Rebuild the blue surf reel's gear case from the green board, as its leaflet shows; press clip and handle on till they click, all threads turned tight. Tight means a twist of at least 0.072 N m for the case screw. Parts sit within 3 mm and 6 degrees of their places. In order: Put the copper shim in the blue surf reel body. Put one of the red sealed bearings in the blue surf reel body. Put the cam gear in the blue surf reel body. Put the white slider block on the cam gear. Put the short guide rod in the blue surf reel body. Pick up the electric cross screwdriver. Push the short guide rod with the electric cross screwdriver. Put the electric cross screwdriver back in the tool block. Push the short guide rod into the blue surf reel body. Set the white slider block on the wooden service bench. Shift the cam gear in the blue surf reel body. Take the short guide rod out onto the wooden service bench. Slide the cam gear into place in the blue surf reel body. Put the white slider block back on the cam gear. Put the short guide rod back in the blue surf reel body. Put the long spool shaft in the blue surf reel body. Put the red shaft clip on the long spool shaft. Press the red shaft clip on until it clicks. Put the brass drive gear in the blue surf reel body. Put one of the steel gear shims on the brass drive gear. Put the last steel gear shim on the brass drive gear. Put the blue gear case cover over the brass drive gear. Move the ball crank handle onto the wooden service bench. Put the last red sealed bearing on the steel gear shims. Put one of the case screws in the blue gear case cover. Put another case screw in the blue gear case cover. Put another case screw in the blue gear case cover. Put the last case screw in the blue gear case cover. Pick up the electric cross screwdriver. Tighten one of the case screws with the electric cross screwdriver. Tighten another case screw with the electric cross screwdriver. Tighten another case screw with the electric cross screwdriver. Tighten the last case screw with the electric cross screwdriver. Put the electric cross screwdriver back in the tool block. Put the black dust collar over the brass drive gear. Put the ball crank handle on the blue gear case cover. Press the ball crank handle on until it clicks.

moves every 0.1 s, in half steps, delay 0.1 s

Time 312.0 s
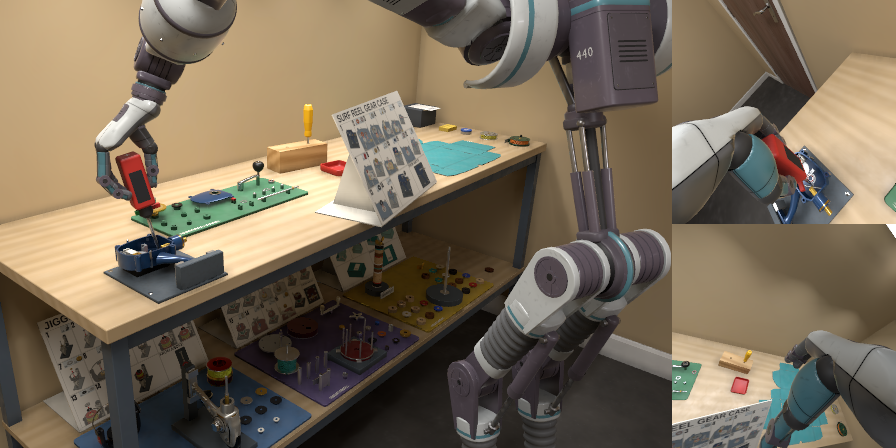C521 R540503693500600500456500590119t521486652i530630654m506630655e645496718 L405600547523597506579478557036t521471653i529415654m505414654e480481483

hold
L501498496
L501498496
L501498496t502467490m501514495
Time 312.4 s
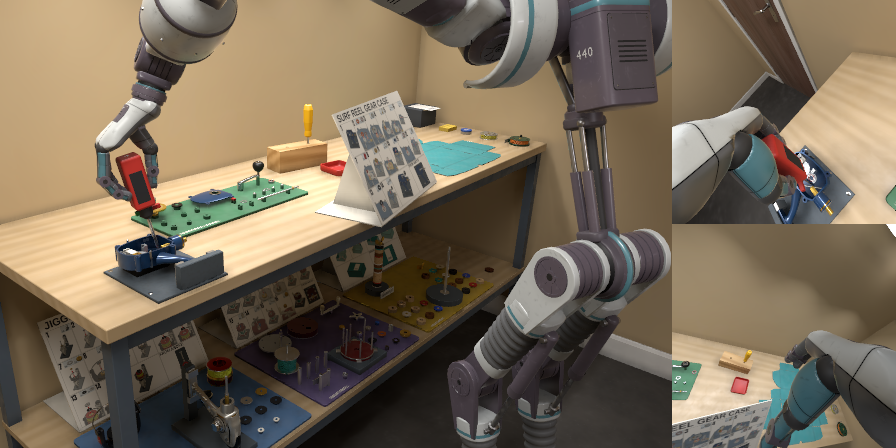C521 R540503693500600500456500590119t521486652i530630654m506630655e645496718 L406600546523597506579478557036t521471653i529415654m505414654e480481483

L501496496
hold
L502498498
L504500497
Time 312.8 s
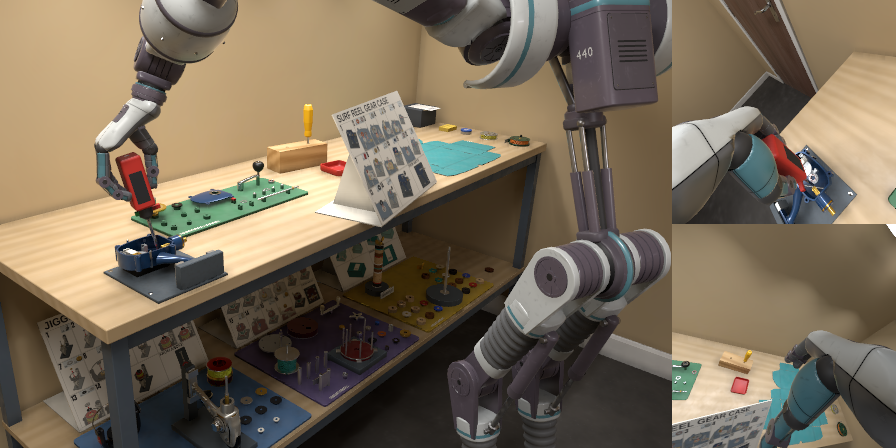C521 R540503693500600500456500590119t521486652i530630654m506630655e645496718 L406600545522597506579478557036t521471653i529415654m506414654e481480482

L504498497
L502498498
L502498498
L504498497
